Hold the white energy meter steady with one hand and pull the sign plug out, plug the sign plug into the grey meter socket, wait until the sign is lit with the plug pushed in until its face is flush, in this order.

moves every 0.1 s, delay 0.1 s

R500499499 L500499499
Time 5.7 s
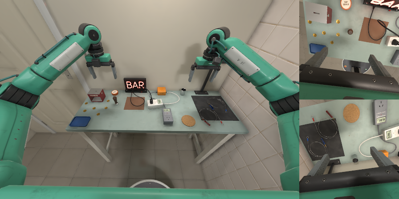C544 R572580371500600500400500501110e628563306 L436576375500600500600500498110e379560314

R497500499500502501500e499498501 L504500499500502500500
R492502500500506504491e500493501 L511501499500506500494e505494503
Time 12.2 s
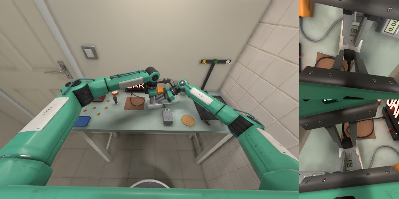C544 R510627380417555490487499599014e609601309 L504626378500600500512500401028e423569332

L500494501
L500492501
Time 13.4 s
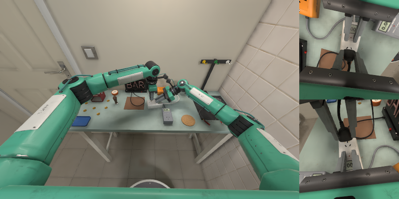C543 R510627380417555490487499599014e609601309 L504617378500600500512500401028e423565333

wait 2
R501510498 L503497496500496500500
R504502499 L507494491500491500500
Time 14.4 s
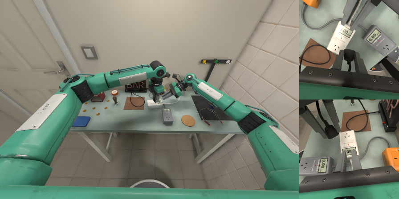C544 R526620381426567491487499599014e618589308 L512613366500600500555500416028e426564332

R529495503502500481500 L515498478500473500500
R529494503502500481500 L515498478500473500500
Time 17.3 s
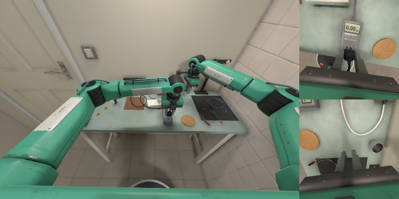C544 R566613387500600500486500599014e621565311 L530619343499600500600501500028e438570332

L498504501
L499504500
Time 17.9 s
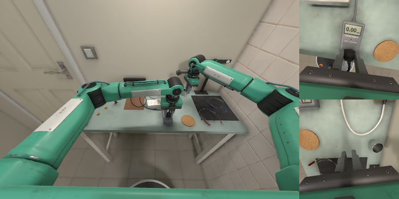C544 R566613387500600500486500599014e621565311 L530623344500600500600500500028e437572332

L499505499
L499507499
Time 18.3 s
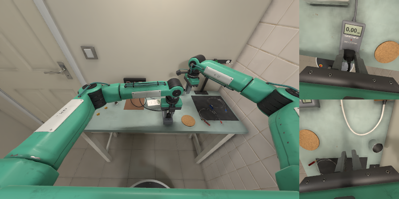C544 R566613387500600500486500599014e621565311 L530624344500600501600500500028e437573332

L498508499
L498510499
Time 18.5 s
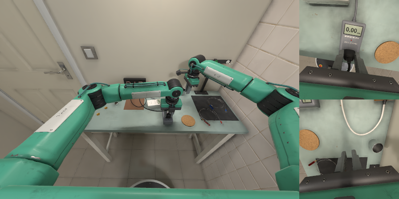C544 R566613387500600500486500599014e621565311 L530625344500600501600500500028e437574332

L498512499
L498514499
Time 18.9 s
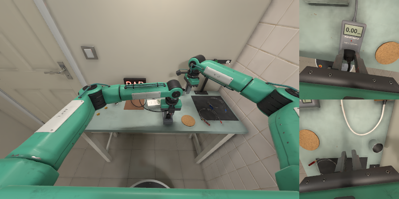C544 R566613387500600500486500599014e621565312 L530626344500600501600500500028e437574332

hold
L499500500500500500500
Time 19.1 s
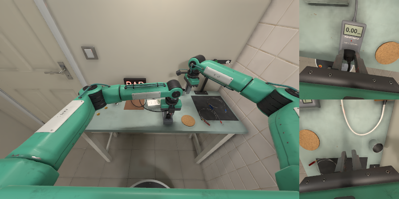C544 R566613387500600500486500599014e621565312 L530626344500600501600500500028e437575332

hold
hold
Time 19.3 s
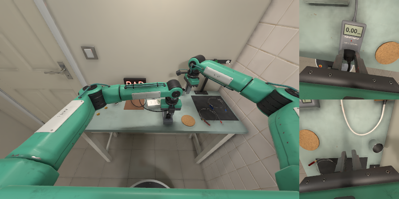C544 R566614387500600500486500599014e621565311 L530626344500600500600500499028e437574331

hold
hold
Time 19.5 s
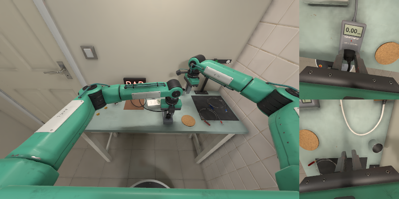C544 R566613387500600500486500599014e621565311 L530626344500600501600500500028e437574331

hold
L499500498500500501522
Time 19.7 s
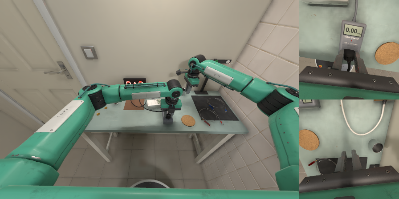C544 R566613387500600500486500599014e621565311 L530626344500600501600500500028e437574331

L499501498
hold
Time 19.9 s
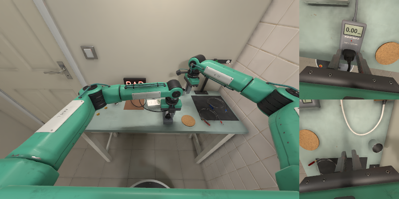C544 R566613387500600500486500599014e621565311 L530626344499600500600501499050e437574331

hold
L499498499
L499490499
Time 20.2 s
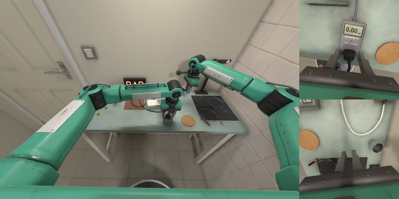C544 R566613387500600500486500599014e621565311 L530626344499600500600501499050e437574331

L499480499
L499466499
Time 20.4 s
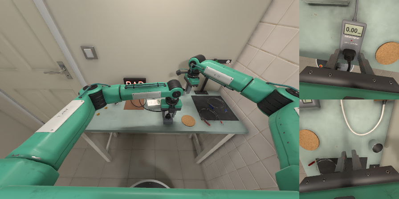C544 R566613387500600500486500599014e621565311 L530624344499600500600501499050e437573332

L500454499
L500449499e503474502
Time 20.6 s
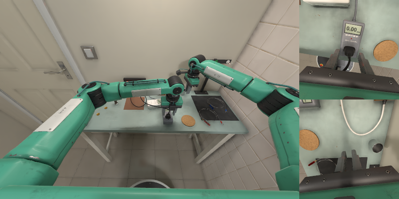C544 R566613387500600500486500599014e621565311 L530616344499600501600501500050e438568332

L500450499e505471502
L499460499
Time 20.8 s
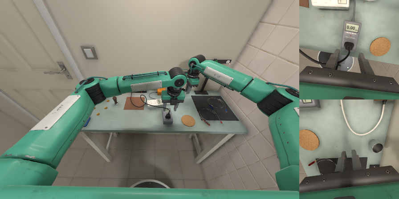C544 R566614387500600500486500599014e621565311 L530606344500600501600500499050e438563333

L499473499
L499486500
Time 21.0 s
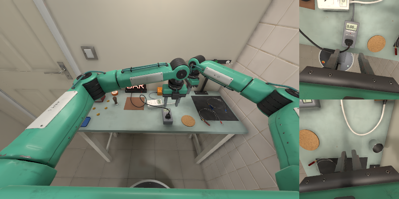C544 R566613387500600500486500599014e621565311 L530597344499600501600501499050e439558333

L499496499
hold
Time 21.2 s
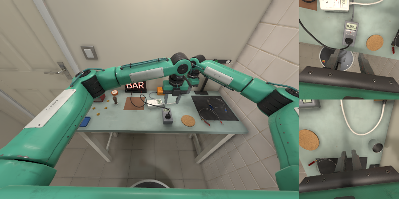C544 R566613387500600500486500599014e621565311 L530595344499600501600501499050e439558333

hold
hold
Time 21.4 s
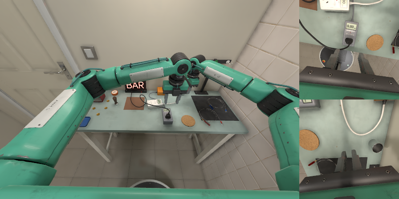C544 R566613387500600500486500599014e621565311 L530595344499600501600501499050e439558333

hold
hold
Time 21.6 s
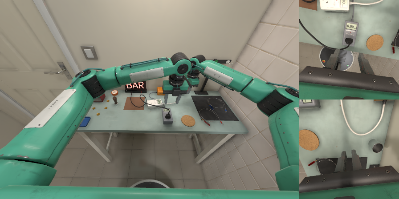C544 R566613387500600500486500599014e621565311 L530595344499600501600501499050e439558333

hold
hold
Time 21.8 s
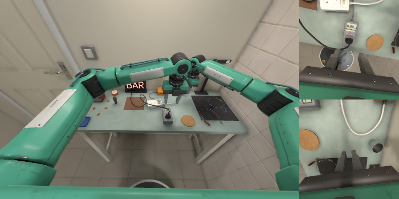C544 R566613387500600500486500599014e621565311 L530595344499600501600501499050e439558333

hold
hold
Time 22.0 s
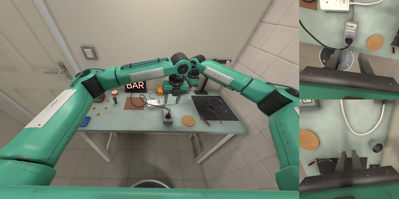C544 R566613387500600500486500599014e621565311 L530595344499600501600501499050e439558333

hold
hold
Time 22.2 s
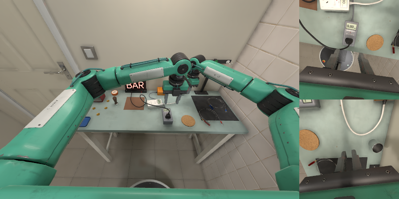C544 R566613387500600500486500599014e621565311 L530595344499600501600501499050e439558333

hold
hold
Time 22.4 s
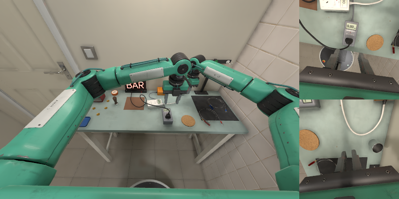C544 R566613387500600500486500599014e621565311 L530595344499600501600501499050e439558333

hold
hold
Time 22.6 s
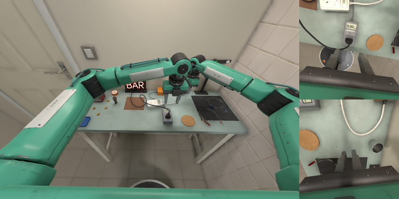C544 R566613387500600500486500599014e621565311 L530595344499600501600501499050e439558333

done
